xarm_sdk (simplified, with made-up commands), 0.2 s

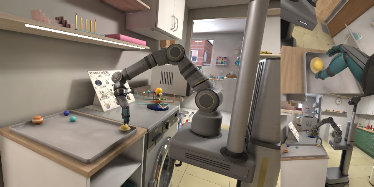R 415 152 67, -1 1 -100, -72 70 1, 69, tips 13 -1 104, 18 80 105, 4 80 105. Base. Camera -18 820 348, 46 -87 -18, -88 -48 5
arm.set_servo_cartesian([415.2, 152.3, 66.9, 179.2, -0.3, -134.3])
arm.set_gripper_position(724)
arm.move_thumb(13.0, -1.3, 104.3)
arm.move_index(18.0, 79.9, 105.1)
arm.move_middle(3.6, 80.1, 105.2)
base.move(0.0, 0.0, 0.0)

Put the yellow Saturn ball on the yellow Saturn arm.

arm.set_servo_cartesian([414.2, 152.4, 64.6, 179.2, -0.3, -134.3])
arm.set_gripper_position(725)
arm.move_thumb(13.0, -0.4, 104.5)
arm.move_index(18.0, 80.0, 105.1)
arm.move_middle(3.7, 80.3, 105.2)
